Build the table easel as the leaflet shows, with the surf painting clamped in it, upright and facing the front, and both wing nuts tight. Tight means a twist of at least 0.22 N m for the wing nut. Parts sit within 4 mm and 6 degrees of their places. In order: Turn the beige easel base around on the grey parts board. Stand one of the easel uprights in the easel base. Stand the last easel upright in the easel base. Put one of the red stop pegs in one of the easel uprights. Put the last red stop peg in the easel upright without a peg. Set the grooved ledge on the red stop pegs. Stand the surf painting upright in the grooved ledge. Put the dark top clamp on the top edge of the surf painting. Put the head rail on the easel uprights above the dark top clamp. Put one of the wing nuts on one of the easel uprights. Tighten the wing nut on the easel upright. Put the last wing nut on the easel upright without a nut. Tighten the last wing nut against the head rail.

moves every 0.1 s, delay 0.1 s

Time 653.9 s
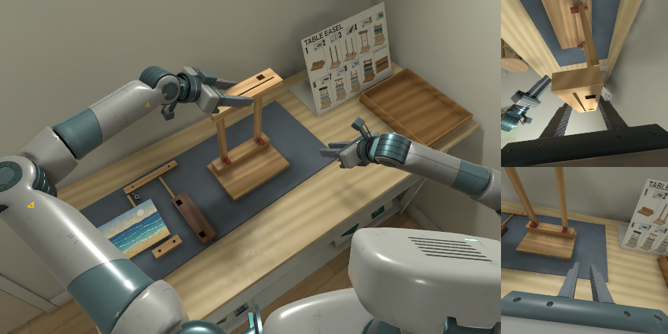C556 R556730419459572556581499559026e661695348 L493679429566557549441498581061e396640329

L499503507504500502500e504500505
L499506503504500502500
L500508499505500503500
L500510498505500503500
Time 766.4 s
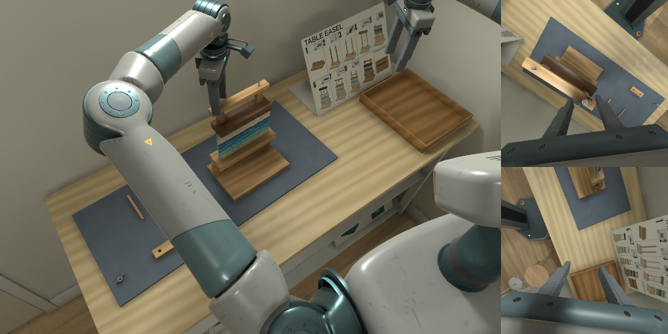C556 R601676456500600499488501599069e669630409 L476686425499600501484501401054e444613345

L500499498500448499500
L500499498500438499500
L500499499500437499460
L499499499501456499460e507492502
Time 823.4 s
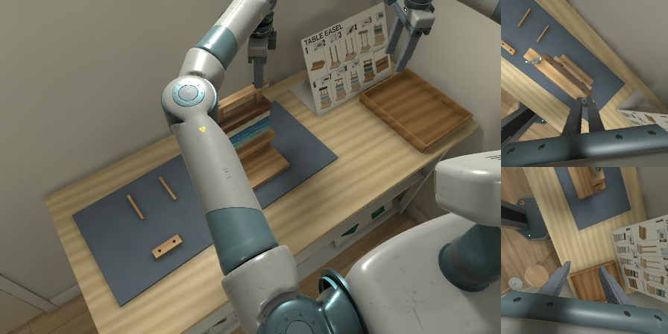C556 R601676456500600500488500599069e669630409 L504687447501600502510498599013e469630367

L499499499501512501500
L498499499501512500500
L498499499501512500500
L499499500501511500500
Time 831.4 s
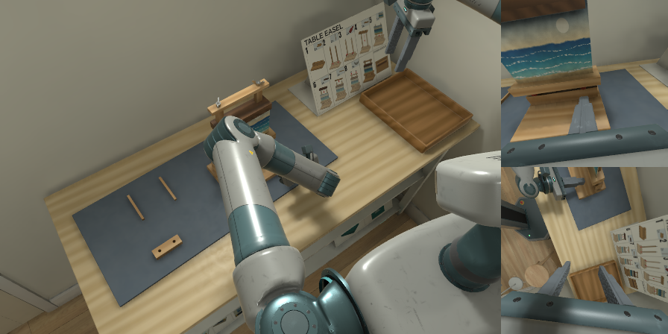C556 R601676456500600499488501599069e669630409 L514751432448545572581500559000e486664373

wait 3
L499499500
hold
L498499502
L497499502
L496499504
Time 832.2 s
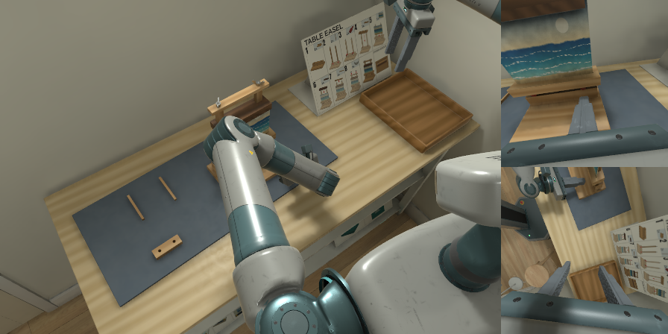C556 R601676456500600499488501599069e669630409 L514751432448545572581500559000e486664373

L496499504
L496499504
L496499504
L496499504
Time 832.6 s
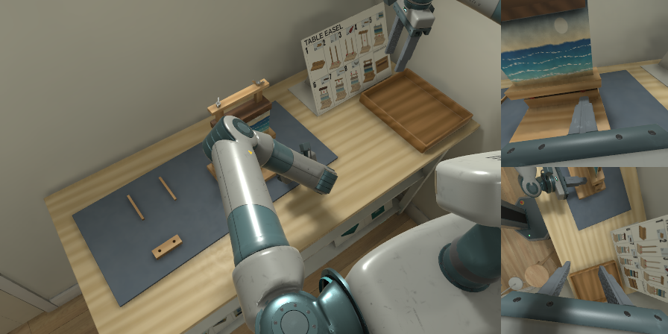C556 R601676456500600499488501599069e669630409 L513751434448545572581500559000e486664373

L496499504
L496499504500499500500
L496499504
L496499504
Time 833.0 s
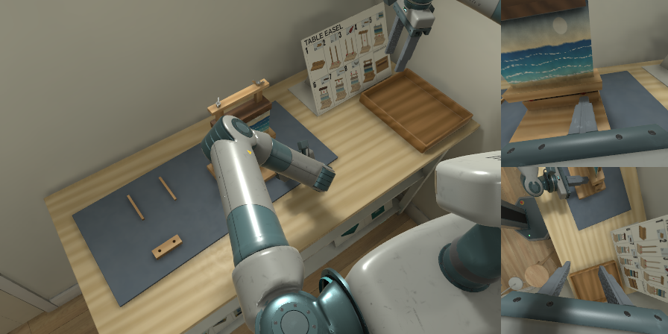C556 R601676456500600499488501599069e669630409 L511751436447545572580500559000e485664373

L497499504
L497498503
L497499502
L497499502
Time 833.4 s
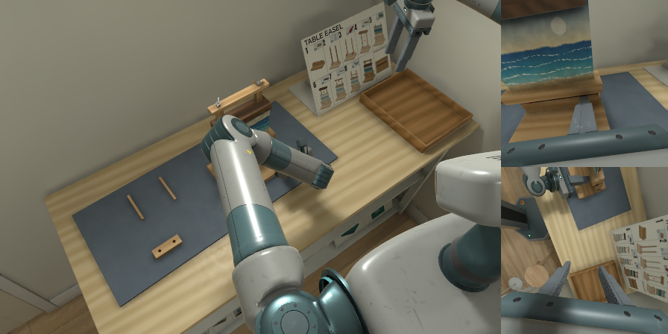C556 R601676456500600499488501599069e669630409 L510751438447546572580500560000e485664373

hold
L498499501
L498499501
L497499502
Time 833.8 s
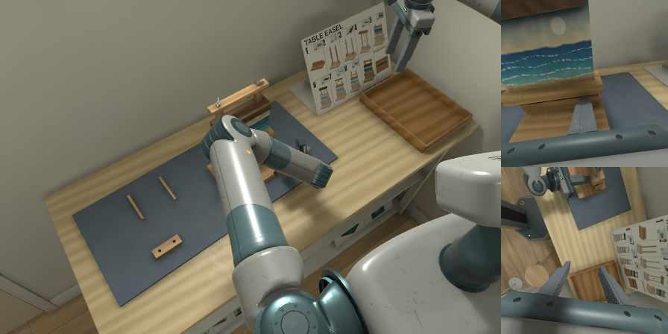C556 R601676456500600500488500599069e669630409 L510751438447546572580500559000e485664373

L497499502
hold
L496499503
hold
hold
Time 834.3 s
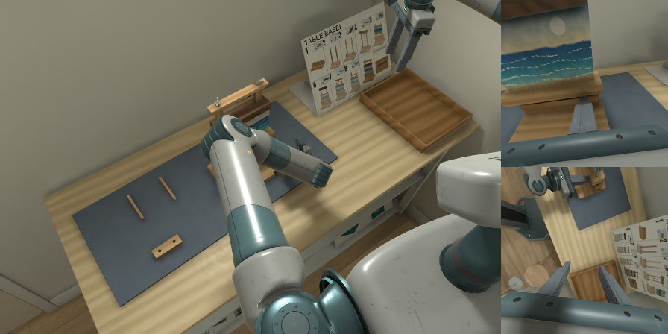C556 R601676456500600500488500599069e669630409 L510751439447546572580500559000e485663373

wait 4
L497499502
L496499502
hold
L496499502
hold
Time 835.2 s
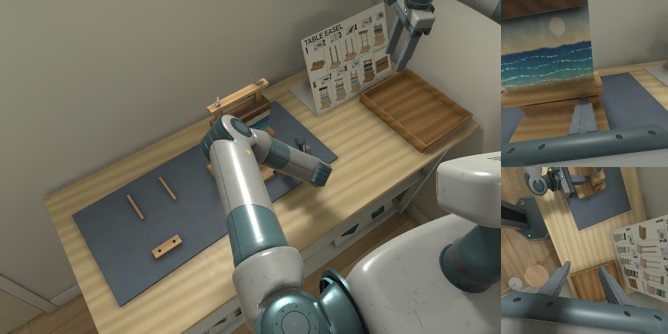C556 R601676456500600500488500599069e669630409 L509751439447546572581500559000e484663373

hold
L496499502
hold
L496500503
hold
L495500503
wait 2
L496500502
L497500501
L497500500
L499500498
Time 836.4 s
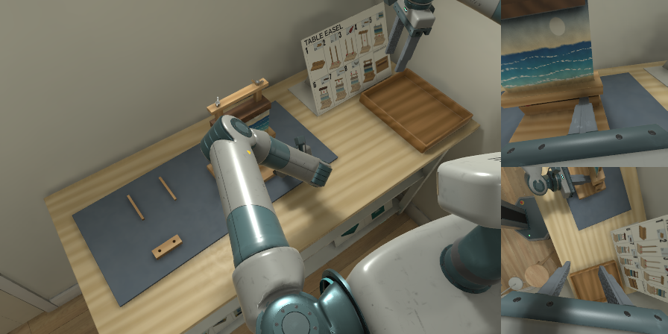C556 R601676456500600500488500599069e668630409 L509751439447546572580500559000e485663373

L501500496
L505500489
L510499482500500500540
L510497473499500499500
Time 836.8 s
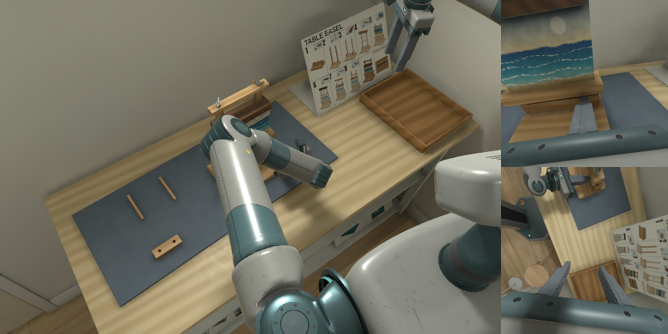C556 R601676457500600499488501599069e668630409 L510752438447546572580500559000e485664373

L505495466497500498500
L489491459493500495500
L473488453489500492500
L458484448486499489500
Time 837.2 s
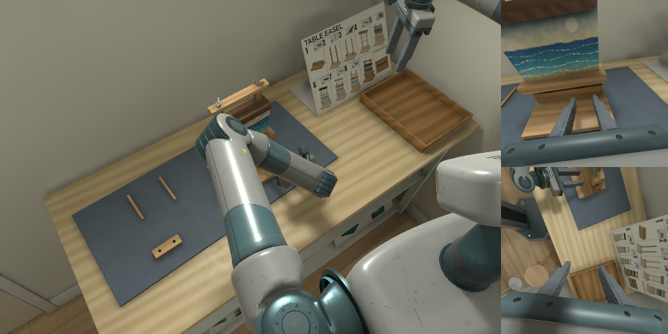C556 R601676456500600499488501599069e669630409 L511750426449551569581500559040e482662372

L451483445484499488500
L449481443483499488500
L449481443482500488500
L449480442482500487500
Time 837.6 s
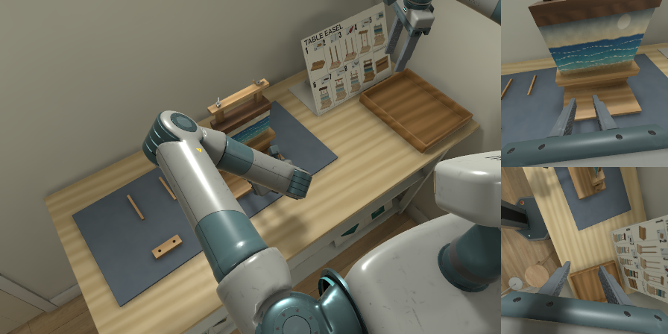C556 R601676456500600499488501599069e669630409 L494744407458570558581500559040e458649363

L449480442482500487500
L449480442482499487500
L450480443482499487500
L455482448484499488500e446483417
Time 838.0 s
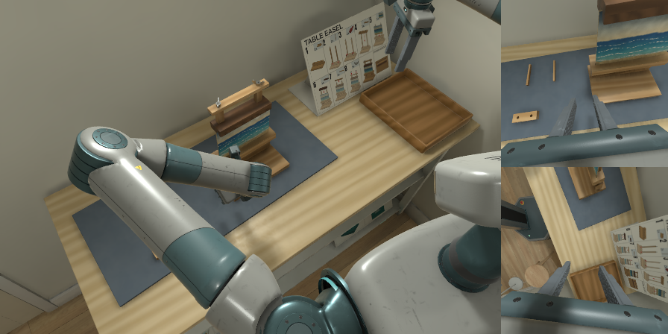C556 R601676456500600499488501599069e669630409 L476737387470586541581500559040e432634340

L462484455487500490500e453503420
L473488467490500493500e465515438
L481492478493500495500e478517457
L490496489e490512479
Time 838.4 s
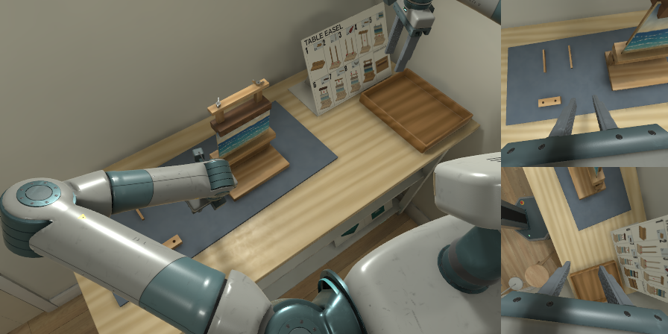C556 R601675456500600500488500599069e669630409 L464732372480594527581500559040e414632312

Le496507491
hold
hold
hold
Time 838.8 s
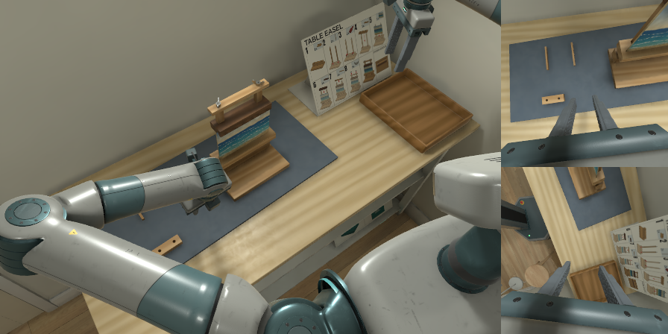C556 R601676456500600499488501599069e669630409 L462732371482595525581500559040e412635306

hold
hold
hold
hold
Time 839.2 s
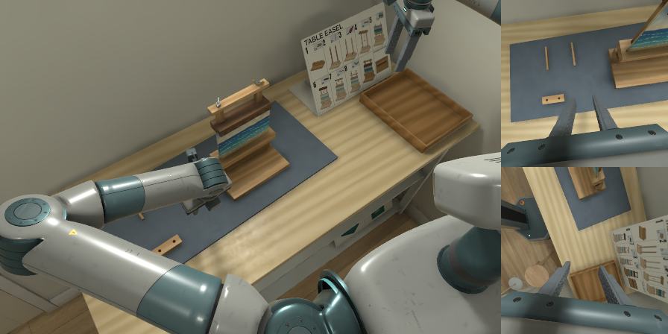C556 R601676456500600500488500599069e669630409 L462731371482595525581500559040e412635306

hold
hold
hold
hold
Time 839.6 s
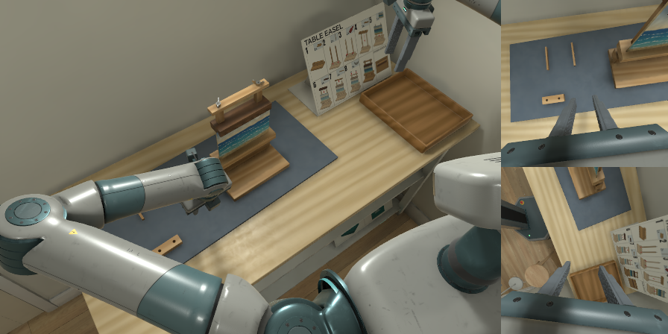C556 R601676456500600500488500599069e669630409 L462731371482595525581500559040e412635306

hold
hold
hold
hold
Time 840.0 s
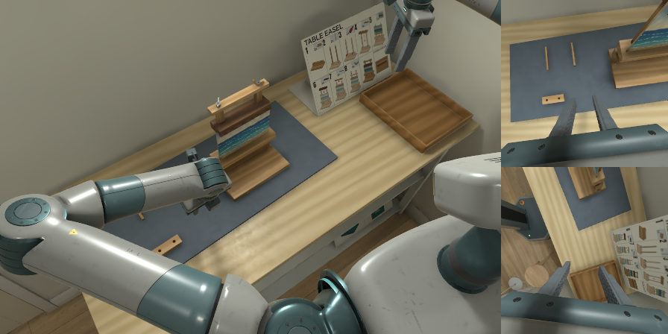C556 R601676456500600500488500599069e669630409 L462731371482595525581500559040e412635306

done
